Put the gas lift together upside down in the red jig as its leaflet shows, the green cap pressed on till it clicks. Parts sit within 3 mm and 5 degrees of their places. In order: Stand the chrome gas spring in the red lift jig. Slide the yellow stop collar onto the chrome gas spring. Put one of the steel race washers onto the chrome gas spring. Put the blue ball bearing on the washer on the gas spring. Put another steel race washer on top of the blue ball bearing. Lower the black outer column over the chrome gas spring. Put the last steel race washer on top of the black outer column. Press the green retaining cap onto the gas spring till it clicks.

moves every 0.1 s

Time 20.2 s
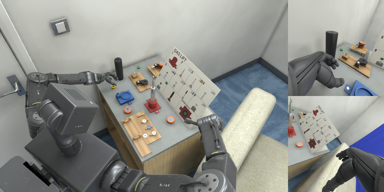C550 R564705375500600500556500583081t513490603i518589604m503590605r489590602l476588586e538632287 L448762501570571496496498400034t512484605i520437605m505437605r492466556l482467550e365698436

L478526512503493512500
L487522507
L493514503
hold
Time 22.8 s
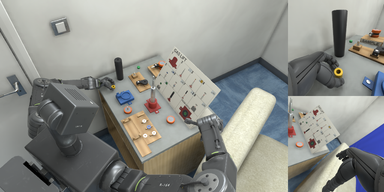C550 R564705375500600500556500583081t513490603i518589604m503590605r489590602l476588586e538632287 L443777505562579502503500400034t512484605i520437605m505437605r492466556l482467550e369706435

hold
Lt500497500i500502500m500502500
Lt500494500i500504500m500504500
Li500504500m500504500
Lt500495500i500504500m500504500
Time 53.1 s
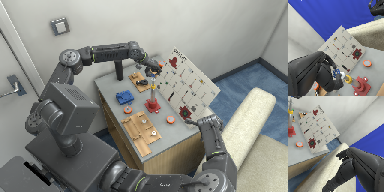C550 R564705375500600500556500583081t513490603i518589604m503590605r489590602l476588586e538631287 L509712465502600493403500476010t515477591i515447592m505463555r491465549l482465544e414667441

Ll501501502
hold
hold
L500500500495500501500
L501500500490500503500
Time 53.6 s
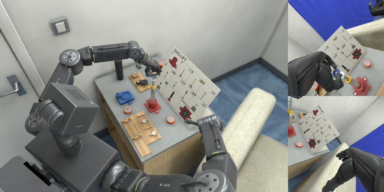C550 R564705375500600500556500583081t513490603i518589604m503590605r489590602l476588586e538631287 L509712465502600491403499476010t515477591i515447592m505463556r491465550l482466546e414667441

L501501500490500503500i501503499m500500501r500500501
L501503500493500502500
L501504501
L500504501
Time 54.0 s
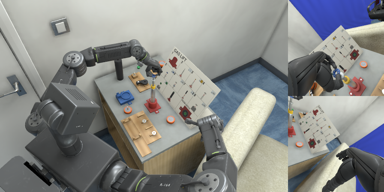C550 R564705375500600500556500583081t513490603i518589604m503590605r489590602l476588586e538631287 L510713465499599484403495476010t515477591i515447592m505463557r491465551l482466546e418669441

L500504501
L499504500
L499507499
L498510499
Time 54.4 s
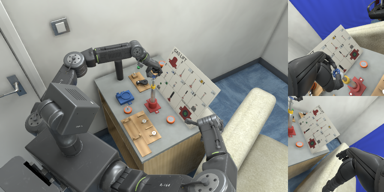C550 R564705375500600500556500583081t513490603i518589604m503590605r489590602l476588586e538631287 L510715465499599483403495476010t515477591i515447592m505463557r491465551l482466546e418670441

L498513499
L498513499
L499510499
hold
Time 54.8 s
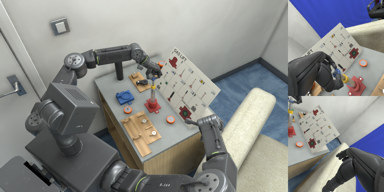C550 R564705375500600500556500583081t513490603i518589604m503590605r489590602l476588586e538631287 L510718465499599484403495476010t515477591i515447592m505463557r491465551l482466546e418672441

hold
hold
hold
Li500502499
Lt500499500i500501500
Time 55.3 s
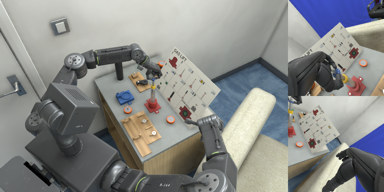C550 R564705375500600500556500583081t513490603i518589604m503590605r489590602l476588586e538631287 L510719465499599484403495476010t515477591i515447592m505463557r491465551l482466546e418673441

Lt500501500i500499500
Lt500502500i500498500
Lt500503500i500497500
Lt499505500i499493500m500500502r500500502l500500501
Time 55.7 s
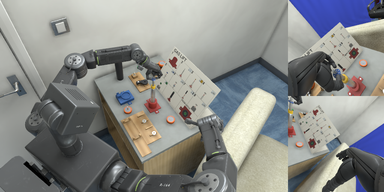C550 R564705375500600500556500583081t513490603i518589604m503590605r489590602l476588586e538631287 L510719465499599484403495476013t515480591i515444592m505463557r491465551l482466546e418673441

Lt499503500m500501504l500501503
Lm500501504
Lm500500503r500500502
Lm500500502l500500501
Ll500500501
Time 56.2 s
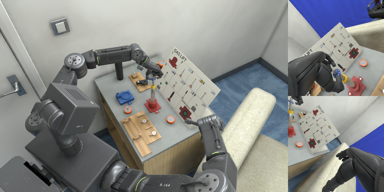C550 R564705375500600500556500583081t513490603i518589604m503590605r489590602l476588586e538631287 L510719465499599484403495476018t514482591i514439592m505464562r492465554l482468549e418673441

Lr500500501
hold
Lr500501501
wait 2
L498496499
L498492498
L495487493500502500500
L492485485501505499500
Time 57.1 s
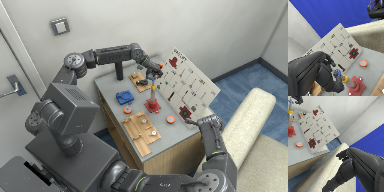C550 R564705375500600500556500583081t513490603i518589604m503590605r489590602l476588586e538631287 L510718465499599484403495476018t514482591i514439592m505464562r492466555l482468549e418672441

L486490472502509499500e480490503
L480498459503514498500e472493505
L476512450503518498500e469497505
L475526448503521498500e472509506
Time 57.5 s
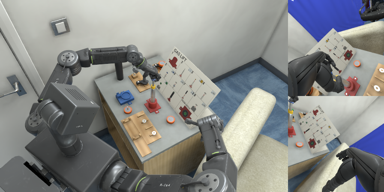C550 R564705375500600500556500583081t513490603i518589604m503590605r489590602l476588586e538631287 L506716455499599487401497488018t514482591i514439592m505464562r492466555l482468549e410669442

L478541454504523498500e479520506
L481555462504524498500e486528505
L486566472504524498500
L489573478504524498500
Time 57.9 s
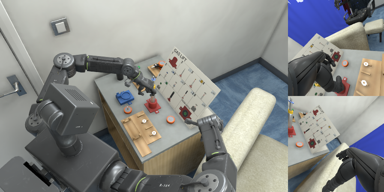C550 R564705375500600500556500583081t513490603i518589604m503590605r489590602l476588586e538632287 L500731443498600492401499512018t514482591i514439592m505464562r492466555l482468549e404676444

L491576481504523498500
L492577483504523498500e508548498
L492576485504522498500e510545496
L492573486504520498500
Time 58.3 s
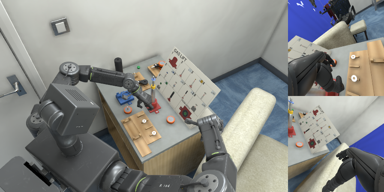C550 R564704375500600500556500583081t513490603i518589604m503590605r489590602l476588586e538632287 L498754438499600496407500536018t514482591i514439592m505464562r492466555l482468549e406690444

L494564488504516498500
L495551491503512498500
L496535495
L498522497501504499500
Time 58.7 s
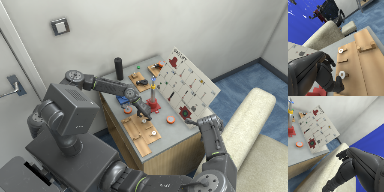C550 R564705375500600500556500583081t513490603i518589604m503590605r489590602l476588586e538632287 L496772435500600499413500549018t514482591i514439592m505464562r492466555l482468549e408701442

hold
hold
hold
hold
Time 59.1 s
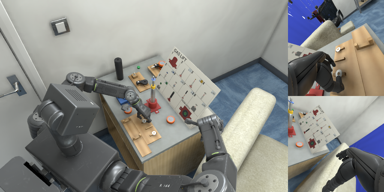C550 R564705375500600500556500583081t513490603i518589604m503590605r489590602l476588586e538632287 L496774435500600500414500551018t514482591i514439592m505464562r492466555l482468549e409703441

hold
L499502500
L499506500
L499509500500500501500
L500511500
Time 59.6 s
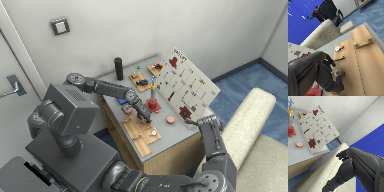C550 R564705375500600500556500583081t513490603i518589604m503590605r489590602l476588586e538632287 L496776435500600500414500550018t514482591i514439592m505464562r492466555l482468549e409704441

L500509500
hold
hold
hold
Lt501497500i500503500
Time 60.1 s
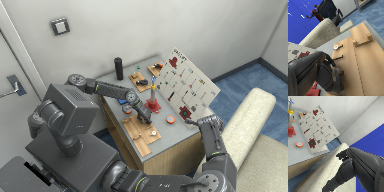C550 R564705375500600500556500583081t513490603i518589604m503590605r489590602l476588586e538632287 L497778435499600500414500551018t514482591i514439592m505464562r492466555l482468549e410705440

Lt501495500i500505500
Li500506500
Li500506500
Li501506500
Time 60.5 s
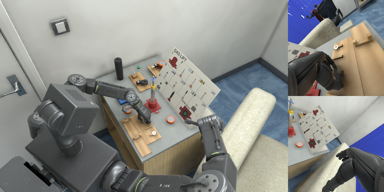C550 R564705375500600500556500583081t513490603i518589604m503590605r489590602l476588586e538632287 L497778435499600500414500551010t515478591i514446592m505464562r492466555l482468549e410705440

Li500501500
Lt500500498i501502498
Lt500497498i501504497m500500498r500500498l501499498
Lm500500497
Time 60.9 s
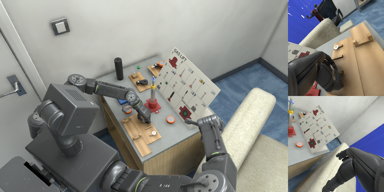C550 R564705375500600500556500583081t513490603i518589604m503590605r489590602l476588586e538632287 L497778435499600500414500551010t515477590i515447591m505464561r492466554l482467548e410705440

Lt500496499i500505499r500500497
Lt500496499m500500497l500500498
Lt500496498r500500498
Lm500500497r500500498l500500498
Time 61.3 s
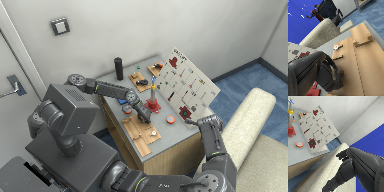C550 R564705375500600500556500583081t513490603i518589604m503590605r489590602l476588586e538632287 L496778435499600500414500551009t515477591i515447592m505464558r492466552l482467546e410705441

hold
Li501506497m500500497r500500498l500499498
hold
L499497499m500500498r500499498l500499498
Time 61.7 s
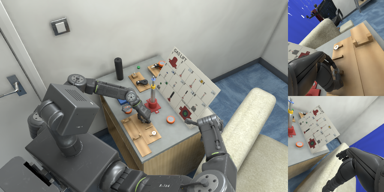C550 R564705375500600500556500583081t513490603i518589604m503590605r489590602l476588586e538632287 L496778435499600500414500551009t515477591i515447592m505464554r492466550l482466544e410705441

L499491499500499500500
L499479501500497500500
L500466502500494500500m500499499r500499499e493477506
L501451504499489500500e490466508
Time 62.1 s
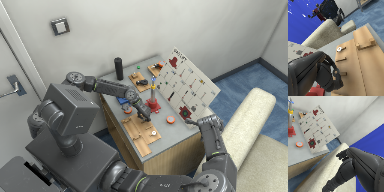C550 R564705375500600500556500583081t513490603i518589604m503590605r489590602l476588586e538632287 L497772435499600500412499547009t515477591i515447592m505463553r492465548l482465543e409702442

L502438506499484499500e489456509
L503429508499479499500
L503424510498476500500r500499499
L504421510498474500500
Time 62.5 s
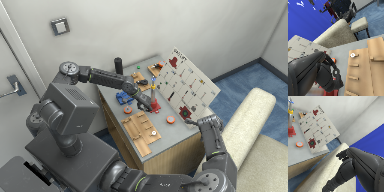C550 R564705375500600500556500583081t513490603i518589604m503590605r489590602l476588586e538631287 L498751438500600499404500528009t515477591i515447592m505463553r492464547l482465543e405688444

L504420510498473500500e491448500
Re501502501 L504420510498473500500e493447497
L504421511498473500500e495448494
L505425514498473500500
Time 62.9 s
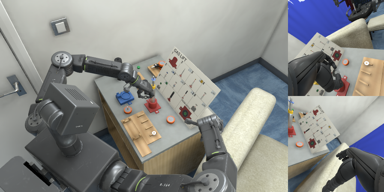C550 R564705375500600500556500583081t513490603i518589604m503590605r489590602l476588586e538631287 L499727442501600497400501499009t515477591i515447592m505463553r492464547l482465543e402672444

L507431519498473500500
L512445529499473500500
L517461540499473500500t501497498i501505498
L521479548499475500500t500499499i500503499m500500501r500500501l500500501e527489493
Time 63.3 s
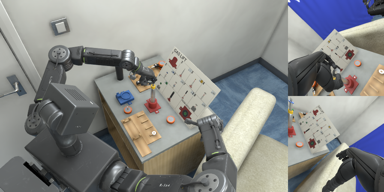C550 R564705375500600500556500583081t513490603i518589604m503590605r489590602l476588586e538631287 L503711451501600495404500471009t515477591i515447592m505463553r492464547l482465543e404662441

L522494551499477500500t500498499m500500502r500501502
L518504543500482499500i501504498
L513509532500487499500t500497498i501505498
L507510519t500496498m500500499r499500499
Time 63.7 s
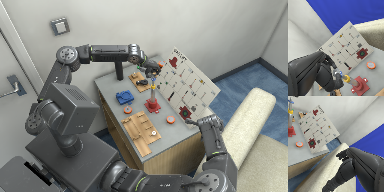C550 R564705375500600500556500583081t513490603i518589604m503590605r489590602l476588586e538632287 L509711463502600494411500454009t515477591i515447592m505463555r492465549l482465544e413662440

L502509510l500500499
L500506504t500497498r500499499
Lt500499498i500503499l501500500
Lm500500502r500500501l501500501
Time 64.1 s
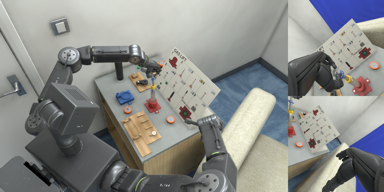C550 R564705375500600500556500583081t513490603i518589604m503590605r489590602l476588586e538632287 L510713465503600495412500452009t515477590i515447592m505463554r492464548l482465543e414663440

Lt500499499r500501502l501501502
Lm500500502
hold
hold
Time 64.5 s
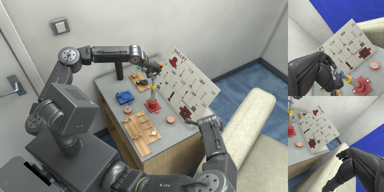C550 R564705375500600500556500583081t513490603i518589604m503590605r489590602l476588586e538632287 L510713465503600495412500452010t515477591i515447592m505463556r492465550l482466545e414663440

L498500499497500498500
L498501499494500496500
L498502500494500495500
L499503501
